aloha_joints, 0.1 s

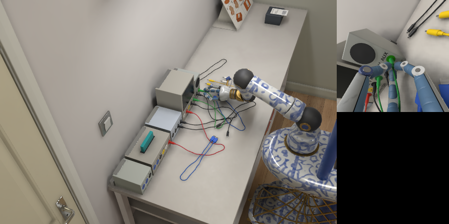R joints 4 66 -36 112 -23 -87 -148, 632 -225 867, 98 1 -18, -18 0 -98, 9, tips 0 -12 146, 10 6 146, -11 7 147. Torso joints 512. Base. Camera 68 1230 2287, 35 -61 -71, -90 -43 -8
[0.072, 1.155, -0.625, 1.961, -0.408, -1.512, -2.578, 0.06, 0.000, -0.012, 0.146, 0.010, 0.006, 0.146, -0.011, 0.007, 0.147, 0.512, 0.000, 0.000, 0.000]

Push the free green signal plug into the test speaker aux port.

[0.070, 1.153, -0.625, 1.960, -0.407, -1.508, -2.577, 0.02, 0.000, -0.010, 0.145, 0.007, 0.004, 0.144, -0.007, 0.005, 0.145, 0.512, 0.000, 0.000, 0.000]
